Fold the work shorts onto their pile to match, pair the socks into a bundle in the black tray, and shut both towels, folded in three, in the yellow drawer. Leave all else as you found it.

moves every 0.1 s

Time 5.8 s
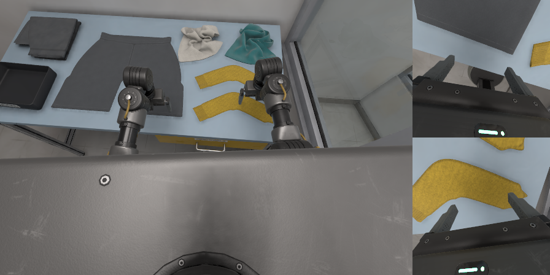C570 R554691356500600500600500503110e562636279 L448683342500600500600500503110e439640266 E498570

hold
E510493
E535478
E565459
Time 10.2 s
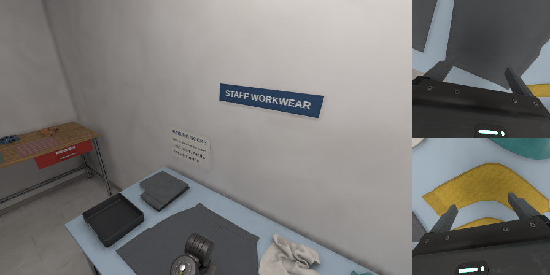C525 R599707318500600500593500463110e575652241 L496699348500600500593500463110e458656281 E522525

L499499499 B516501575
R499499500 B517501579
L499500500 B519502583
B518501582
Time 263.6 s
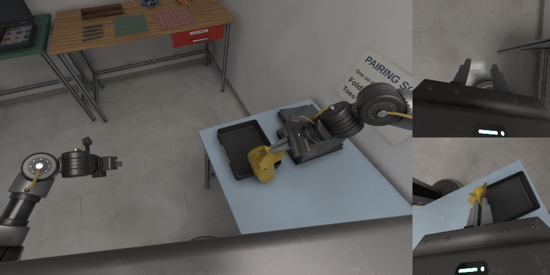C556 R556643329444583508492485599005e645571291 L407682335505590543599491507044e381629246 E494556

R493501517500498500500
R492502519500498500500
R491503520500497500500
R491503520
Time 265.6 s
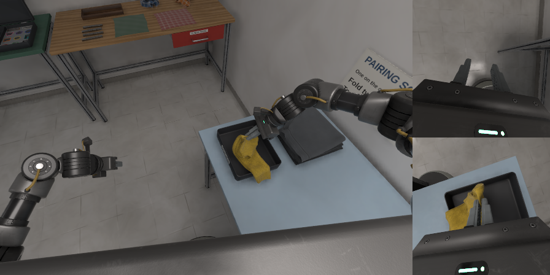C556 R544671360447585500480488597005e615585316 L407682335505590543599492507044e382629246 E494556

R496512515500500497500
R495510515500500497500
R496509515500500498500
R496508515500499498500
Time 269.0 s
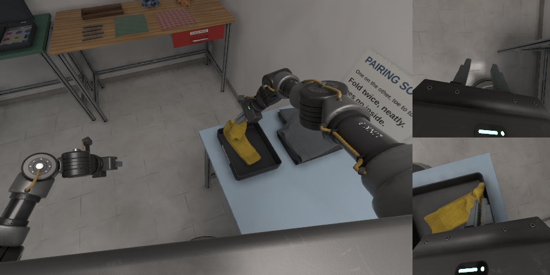C556 R538682388452587504476482595005e573590329 L407683335505590543599491507044e382629246 E494556

R510496481501500498500
R509495480501500498500
R509496478501500498500
R508498478502500498500
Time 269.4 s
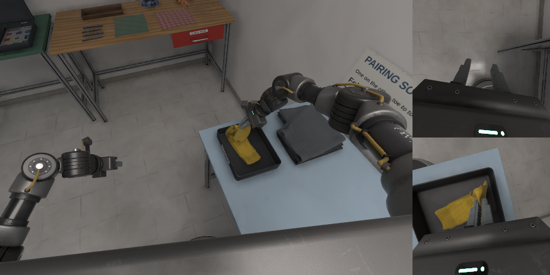C556 R542680380455589506475481595005e592590325 L407682335505590543599491507044e381629246 E494556

R508498480503500498500
R507499482503500498500
R506499486
R503500491501500499500
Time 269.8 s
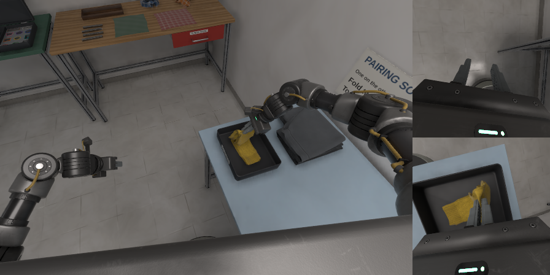C556 R544680374457590509475478594005e604591320 L407682335505590543599491507044e381629246 E494556

hold
hold
R500500500
hold
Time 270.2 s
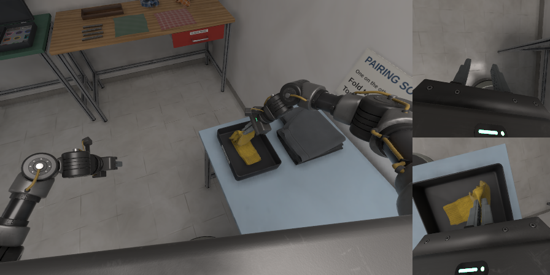C556 R545680373457590510475478594005e605591319 L407683335505590543599491507044e382629246 E494556

hold
hold
hold
R502501496501501500500
R504502492503502500500
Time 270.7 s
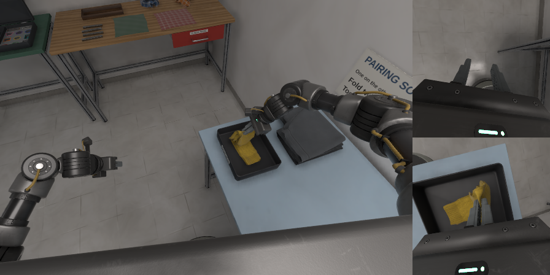C556 R545680373457590510475478594005e606591319 L407683335505590543599491507044e382629246 E494556

R505504489504502500500
R506504488504502500500
R506505488504502501500
R506506487504501501500
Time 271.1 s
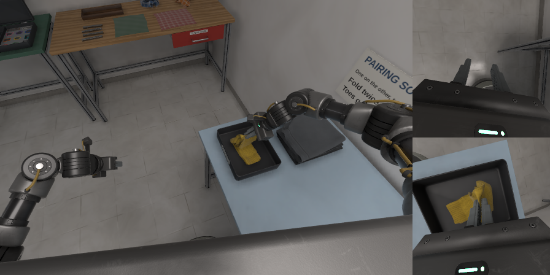C556 R547681369458589516478473594005e612594314 L407682335505590543599491507044e381629246 E494556

R506508487504501500500
R506509486505501500500
R506510486506502500500
R507512486506502500500
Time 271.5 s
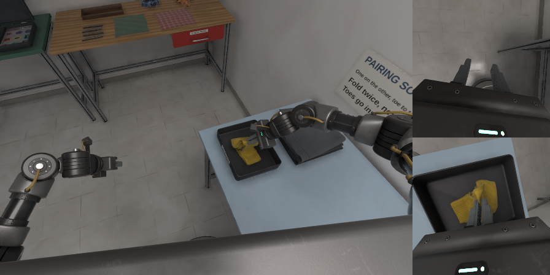C556 R549685363458588522480467592005e619596308 L407682335505590543599491507044e382629246 E494556

R506514486505502499500
R506514488505502499500
R505514489505501499500
R505515489505501499500
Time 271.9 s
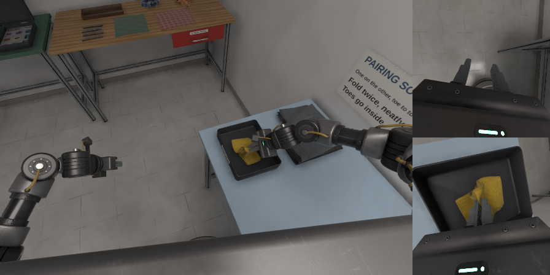C556 R552691358460586530482460590005e622600302 L407682335505590543599491507044e382629246 E494556

R505514490505501499500
R504513490504501499500
R504512491504501499500
R503511492503501498500
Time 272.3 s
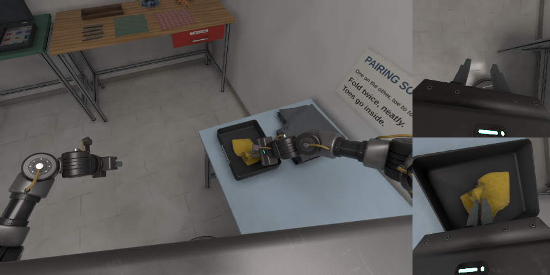C556 R553696354461585535482456588005e624604297 L407682335505590543599491507044e381629246 E494556

R503511493503501498500
R502510494
R502506496502500499500
R501502499
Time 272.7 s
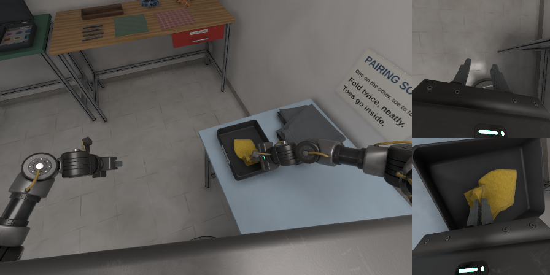C556 R555700351464585539482453586005e624606295 L407682335505590543599491507044e382629246 E494556

hold
hold
hold
R500501499
R501503497501500500500
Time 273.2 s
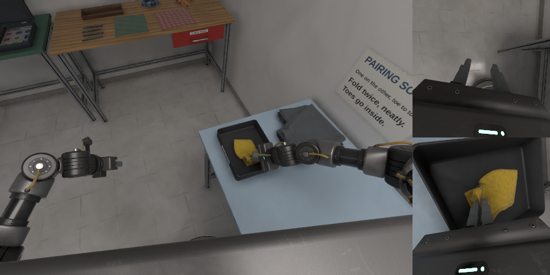C556 R555701351464585539482453586005e624606295 L407682335505590543599491507044e382629246 E494556

R502504496503501500500
R502503497503501500521
hold
hold
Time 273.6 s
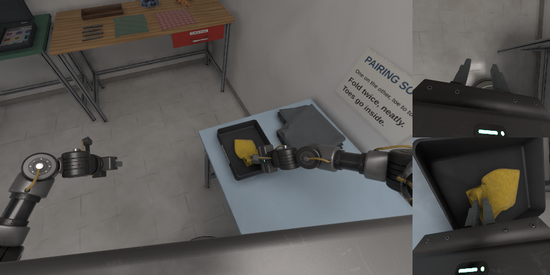C556 R555702350464584542482450585016e624607293 L407682335505590543599491507044e381629246 E494556

hold
hold
hold
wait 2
R501500499
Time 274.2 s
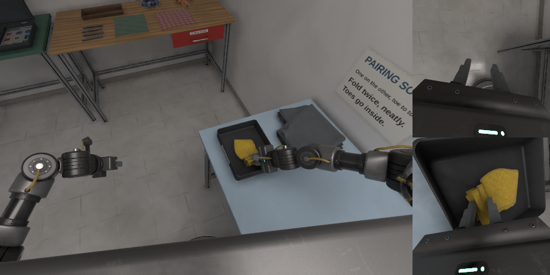C556 R555702350464584542482450585026e624607293 L407682335505590543599491507044e382629246 E494556

R502500495
R503499491500500500503
R504497489
R505494489
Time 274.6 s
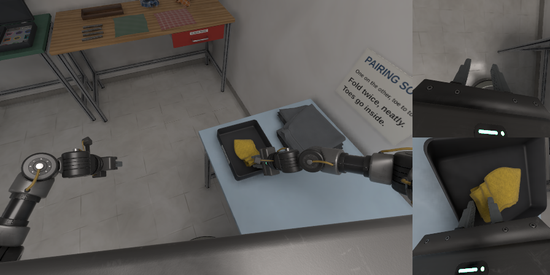C556 R557701347465584542483450585029e626607291 L407682335505590543599491507044e382629246 E494556

R505492489
R505490489499500500500
R504488490497499500500
R504486492497499500500
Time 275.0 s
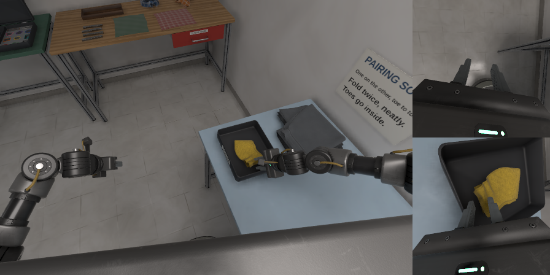C556 R559697343464585540482452586029e630604289 L407682335505590543599491507044e382629246 E494556

R504483493496499500503
R504482493496499500500
R504482494496500500500
R503483493496501501500e507485503
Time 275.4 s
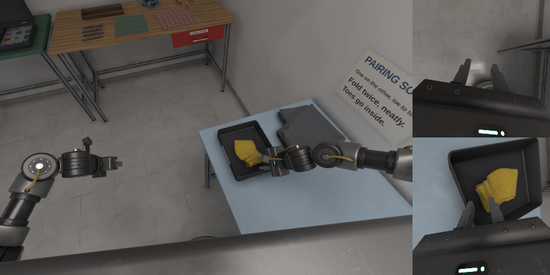C556 R560689340464587535482457588032e634599289 L407682335505590543599491507044e382629246 E494556

R503482494495502501500e507485504
R503483494495502501500
R502484495496503501500
R502485496496503501503
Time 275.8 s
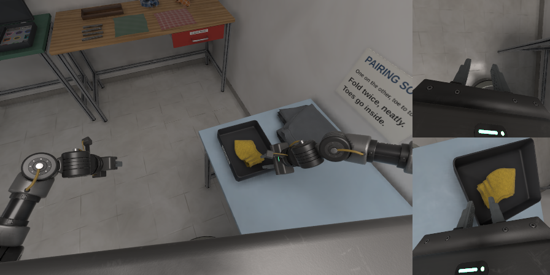C556 R561682337464588531486462591032e637593290 L407682335505590543599491507044e381629246 E494556

R502486496496503501500
R502487497496503501500
R502487498496504501500
R501489498497503501500
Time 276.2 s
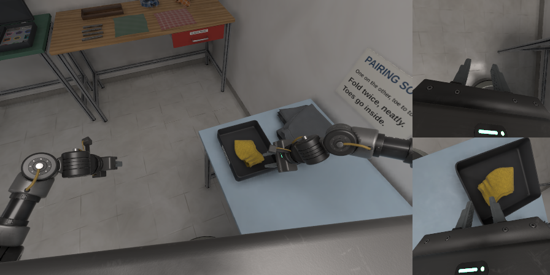C556 R562677336464589528491467594035e638590290 L407682335505590543599491507044e381629246 E494556

R500493498498502500500
R500497499
hold
hold
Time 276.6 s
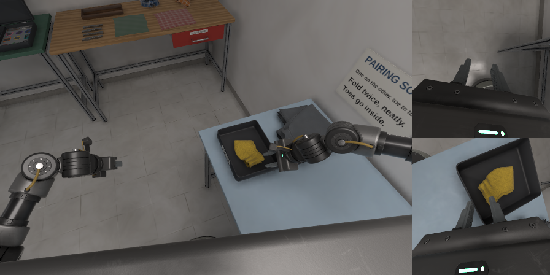C556 R562676336465589528492468594035e639589291 L407682335505590543599491507044e382629246 E494556

B497500500
B487500500
B474500500
B460500500
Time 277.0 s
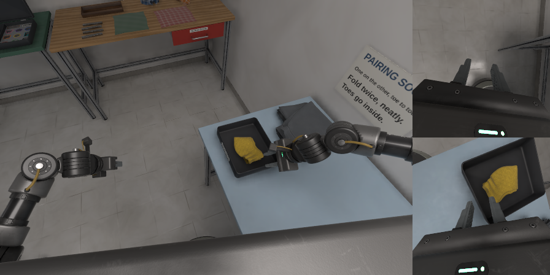C557 R562676335465590527492468595035e639589290 L407683334505590542599491507044e382629246 E494556

B449500500
B440500500
B436500500
B434500500
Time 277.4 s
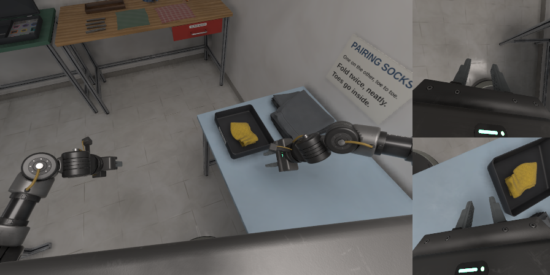C556 R562676336465589528492468594035e638589294 L407682335505590543599491507044e381629250 E494556

B437500500
B442500501
B452500501
B463500500
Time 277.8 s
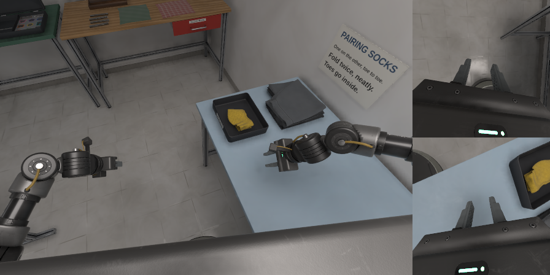C556 R562676337465589528492467594035e638589294 L407682335505590543599491507044e381630250 E494556

B478500500
B492500499
B499500495
B501500488
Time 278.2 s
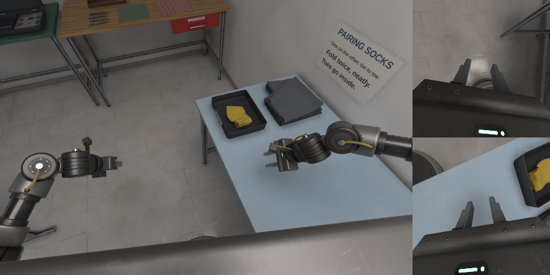C556 R562676336465589527492468594035e639589291 L407682334505590543599491507044e382629245 E494556

B500500479
B500500470
R502499497 L502498498 B500500462
B500500455
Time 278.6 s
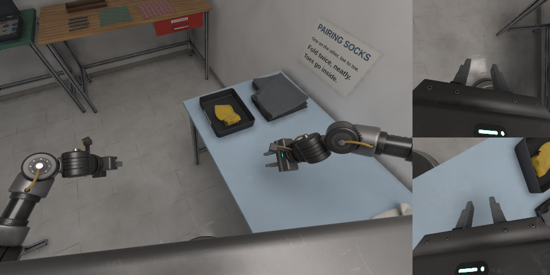C556 R562676336465589528492468594035e637589294 L407682335505590543599491507044e381629245 E494556

L501501502 B500500448
B500500442
B500500436
L501499499 B500500429
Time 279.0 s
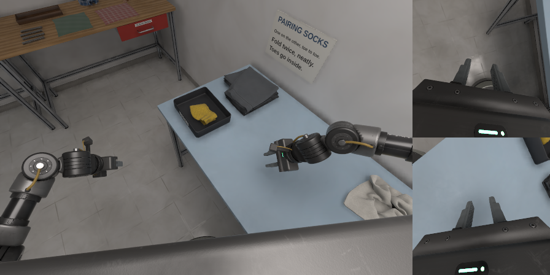C556 R563676336465589527492468594035e639589290 L407683335505590543599491507044e382629246 E494556

B500500425
R501500499 B500500420
L500500501 B500500418
B500500415
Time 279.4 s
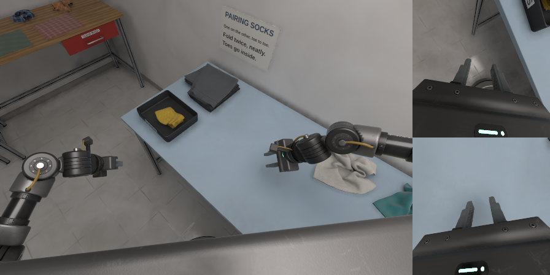C556 R563676336465589527492468594035e639589290 L407682335505590543599491507044e382629247 E494556

B500500414
B500500411
B500500411
B500500411
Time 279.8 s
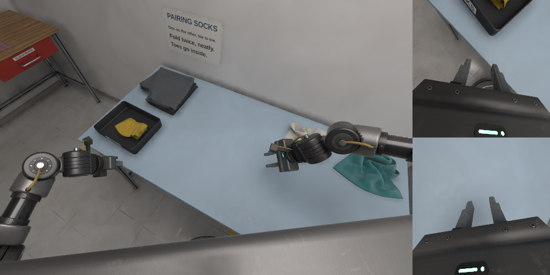C556 R563676336465589527492468594035e637589294 L407682335505590543599491507044e381629243 E494556

B500500414
B500500416
B500500418
B500500421
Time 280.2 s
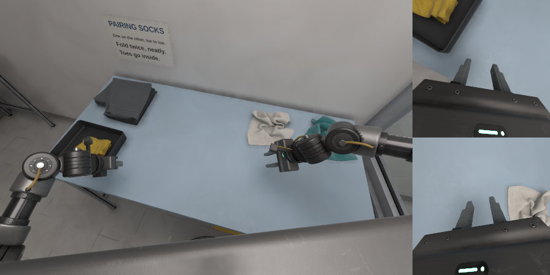C556 R563676336465589527492468594035e639589290 L407682335505590543599491507044e382629247 E494556

B500500426
B500500431
B500500436
B500500443
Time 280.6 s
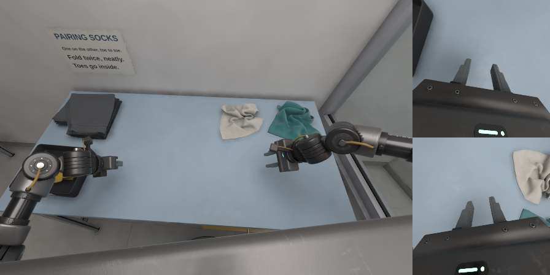C556 R562676336464589527492468594035e639589290 L407682335505590543599492507044e382629247 E494556

B500500449
R499500500 B500500457
L499500499 B500500464
B500500472
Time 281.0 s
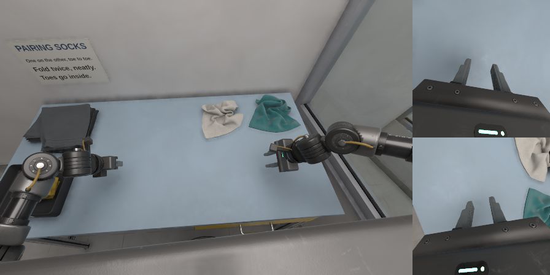C556 R562676336464589528492468594035e639589290 L407682335505590543599492507044e382629247 E494556

B500500480
R499499501 B500500488
R498499501 L499500499 B503500496
B512500500
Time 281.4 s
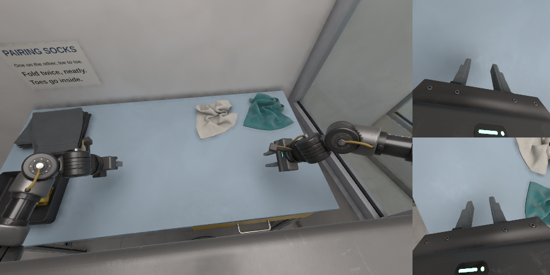C556 R562676336464589528492468594035e639589291 L407682335504590543599492507044e381630247 E494556

B527500501
R500502503 B543500500
B553500500
B558500500
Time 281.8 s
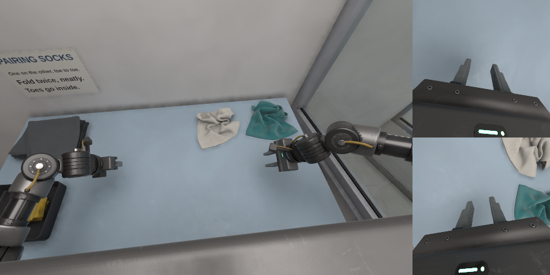C556 R562676336465589528492467594035e639589292 L407682335505590543599491507044e381629247 E494556

B556500500
B550500500
B535500500
B520500500
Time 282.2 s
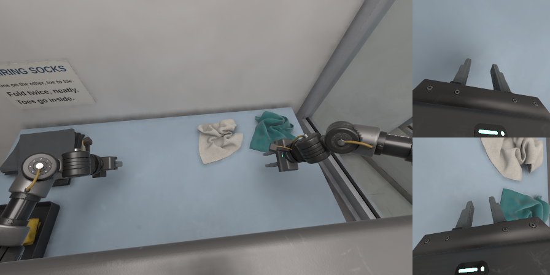C557 R562676335465590527492468594035e639589288 L407683334505590542599491507044e382629244 E494556

hold
hold
hold
hold
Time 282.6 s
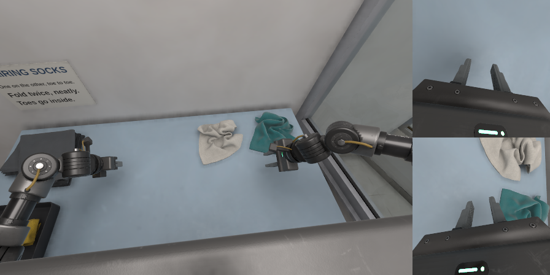C556 R562676336465589528492468594035e638589292 L407682335505590543599491507044e381629247 E494556

L499501502
hold
hold
hold
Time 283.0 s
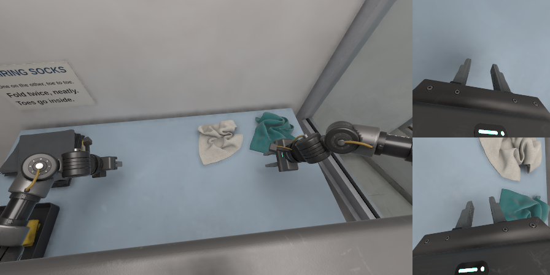C556 R562676336465589527492468594035e639589290 L407682334505590543599491507044e382629246 E494556

hold
hold
R499501506499497498500 L510500502500504501500
R498502510498494496500 L521500503499507502500
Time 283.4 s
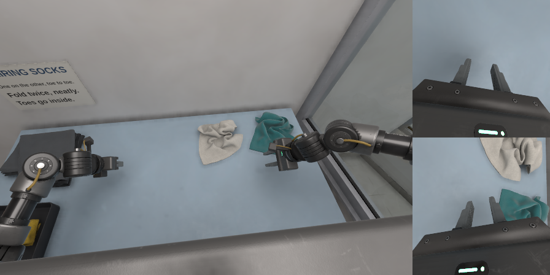C556 R562676337465590526489468594035e638589292 L409682335505590543600492504044e382630247 E494556

R497503513498492495500 L528500503499509503500
R497503513498492495503 L528500504499510504500
R496503514499491495500 L530501503499511504500
R497503514499491494500 L530500504499511503500
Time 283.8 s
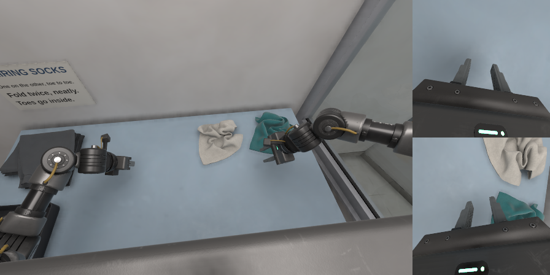C556 R561677343469593520475472593038e633589298 L421682336506591541599497490044e387631253 E494556

R496504515499490494500 L532501503499512503500
R495504516499490494500 L533500504500512503500
R495505517499489493500 L535501504500513503500
R495506518499488492500 L537501505500514503500
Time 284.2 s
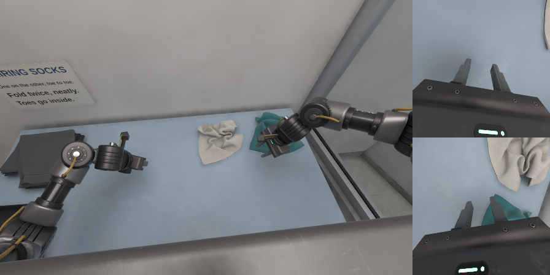C556 R559679349475596514459476588038e625590306 L435683338509592539596502473044e393633259 E494556

R494506519500488492500 L539501505499515503500
R494507520501487492500 L541501506499516503500
R493508521501486492500 L542501506499517502500
R493508521501486492500 L543502505500518502500
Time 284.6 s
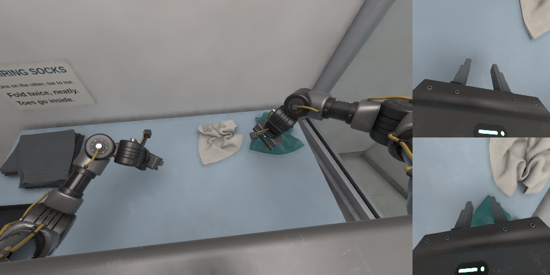C556 R557682356482598511444480580038e614590315 L449683340514592536589505454044e402633267 E494556

R492508522502485492500 L544502506500518501500
R492508522502485492500 L544504506499519501497
R492508522503484492500 L543505508499519501500
R492509522503485493500 L542507508499519501500
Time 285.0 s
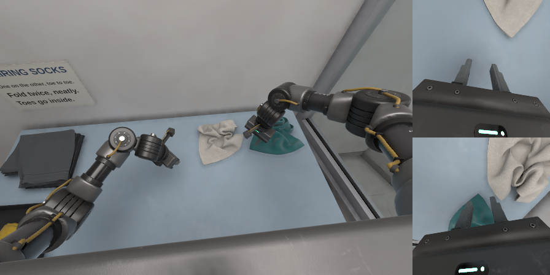C556 R553686367491599511424486563038e601589322 L469685343521593529571506430041e411632276 E494556

R491510521504485493500 L540508508499518500500
R491510520504486494503 L538509508499518500500
R491510519504486494500 L536510509499517501500
R492511519504486495500 L535512509500517501500
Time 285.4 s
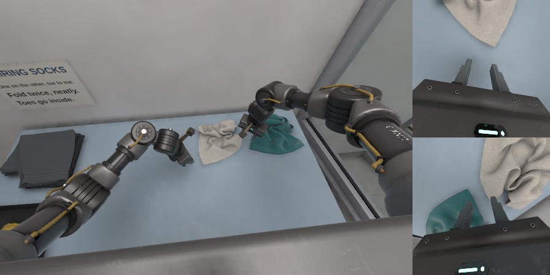C556 R550690374496599514413490548040e589590326 L483689346526594523554505416041e421629285 E494556

R493512517504487495500 L533513508500516500500
R494514516504488496500 L531514507500515500500
R493514514504490496500 L529514506500513500500
R495515513504491497500 L525516505500512500500
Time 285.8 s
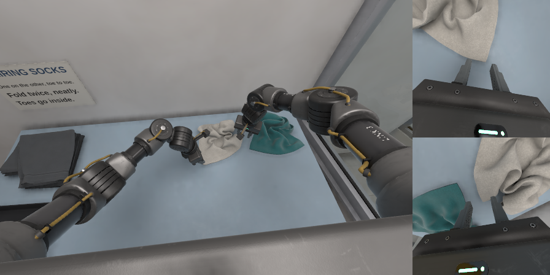C556 R547695380499598518406493532041e579592327 L496695349530594516535505406041e431625292 E494556

R495516511504492498500 L522518504500511500500
R497518509503493498500 L517519505500509500500
R497522505502496499500 L511522503501505500500
R499523502 L504522501501502500500
